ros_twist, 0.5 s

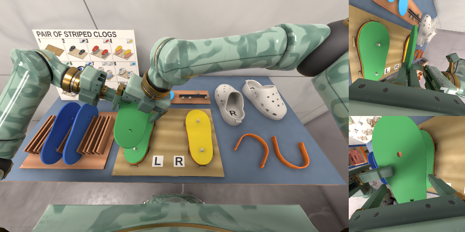R 397 124 162, -1 59 -81, -1 -81 -59, 110. L 438 158 173, -1 -82 -57, 0 -57 82, 6. Base. Head 0 55. Camera 180 0 457, 57 0 -82, 0 -100 0

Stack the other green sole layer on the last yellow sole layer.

right_twist: {linear: {x: 0.000, y: 0.004, z: -0.006}, angular: {x: 0.02, y: 0.00, z: 0.00}}
right_gripper: {position: 0.097}
left_twist: {linear: {x: 0.000, y: 0.000, z: 0.000}, angular: {x: 0.00, y: 0.00, z: 0.00}}
left_gripper: {position: 0.007}
cmd_vel: {linear: {x: 0.000, y: 0.000}, angular: {z: 0.000}}
head: {pan: 0.00, tilt: 0.00}
